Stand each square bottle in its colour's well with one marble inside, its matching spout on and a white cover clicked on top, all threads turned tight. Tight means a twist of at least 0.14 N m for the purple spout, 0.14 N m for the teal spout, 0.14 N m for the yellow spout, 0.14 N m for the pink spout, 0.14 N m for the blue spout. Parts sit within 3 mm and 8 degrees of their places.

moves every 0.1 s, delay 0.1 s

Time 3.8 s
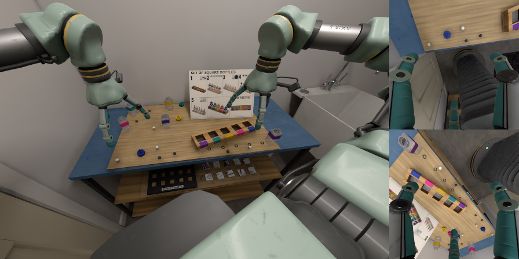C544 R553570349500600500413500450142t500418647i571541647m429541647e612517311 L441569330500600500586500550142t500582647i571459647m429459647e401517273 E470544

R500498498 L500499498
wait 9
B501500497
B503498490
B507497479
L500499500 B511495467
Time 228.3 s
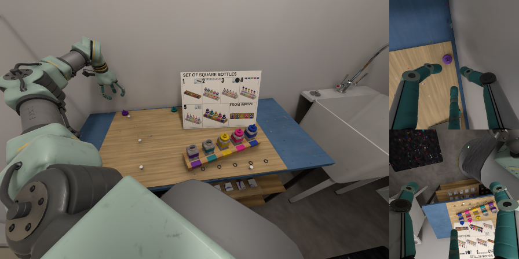C547 R583529251500600500416500554142t500418647i571541647m429541647e605481184 L389598411489597521453476585046t500522650i531482647m469482647e394545328 E532547

hold
hold
L498512506
L495527513
L493549516
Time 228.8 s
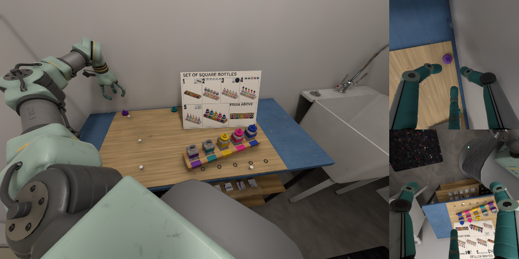C547 R583529251500600500416500554142t500418647i571541647m429541647e605481184 L389600412489597521453476585046t500522650i531482647m469482647e394545328 E532547

L494562514
L495566513
L497562512
L498545510t500506502
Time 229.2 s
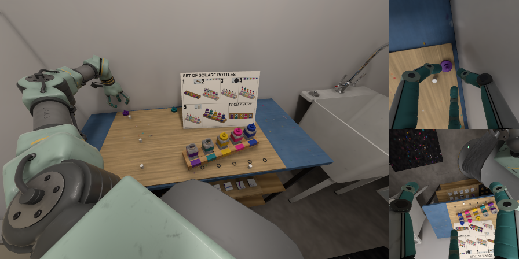C547 R583530252500600501416499554142t500418647i571541647m429541647e604481188 L387617416488596525452472583040t500514648i531482647m469482647e397551334 E532547

Lt500507502
hold
L500510508
hold
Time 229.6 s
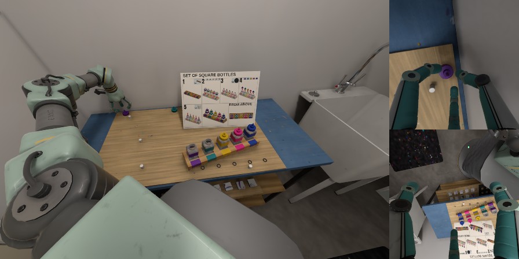C547 R583529252500600500416500554142t500418647i571541647m429541647e604481188 L387622417488595528452470582039t500511648i531482647m469482647e396553334 E532547

Lt500506501
hold
L501509508t500516499i492505500m508504500
L501515509t500528500i498501500m502501500
L501522510t500531499
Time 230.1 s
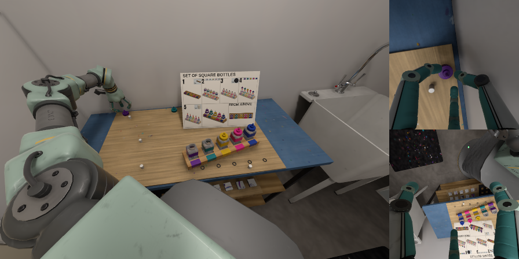C547 R583530252500600500416500554142t500418647i571541647m429541647e604481188 L386623417488595528451470582035t500508645i530483647m470483647e396553334 E532547

L498504505499500500500t500530502i499500500m501500500
L502504506498499498500i492505500m508505500
L509503507496499495500t500532506
Lt500520503i493504499
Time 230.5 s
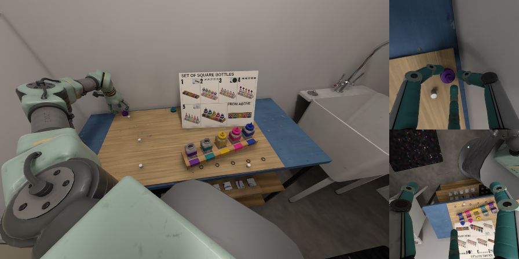C547 R582530253500600500416499554142t500418647i571541647m429541647e602480189 L384625416485593533451464580037t500520643i526485647m474485647e391554331 E532547

L501498511t500519503
Lt500522504
L506494508491500496500t500519503
L504486502490500497500t500515502
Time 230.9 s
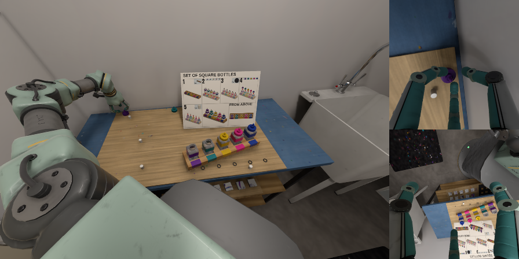C547 R583529252500600500416500554142t500418647i571541647m429541647e604481187 L386625414486593534450464579032t500527647i520489646m480489647e391553328 E532547

L506480497487496496500t500513501
L508475494483490494500t500511501
L509477494483489494500t500508500
L508483495487492495500t500504500
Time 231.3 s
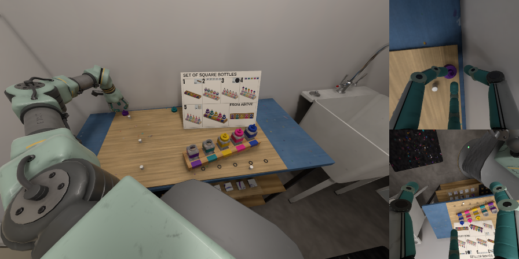C547 R584529251500600500416500554142t500418647i571541647m429541647e605481185 L387621411489597523443474578036t500533648i519489646m480489647e395551329 E532547

L505490497t500501500
Lt500498500
Lt500495500
Lt500494499
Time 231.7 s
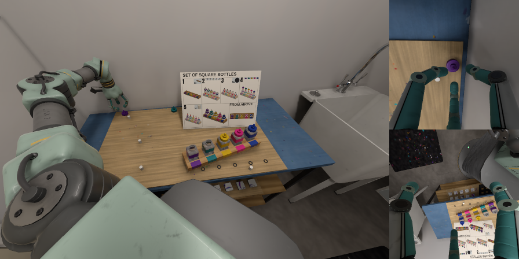C547 R583529251500600500416500554142t500418647i571541647m429541647e604481184 L389618410491598515438483576036t500533648i519489646m480489647e397550331 E532547

Lt500492499
Lt500493499
hold
L501498497
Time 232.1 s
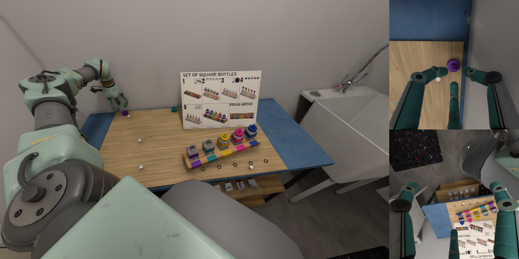C547 R583529251500600500416500554142t500418647i571541647m429541647e605481184 L389618410491599514438483577030t500525647i519489646m480489647e398550331 E532547

Lt500499500
hold
hold
Lt500498500i502499500m498498500
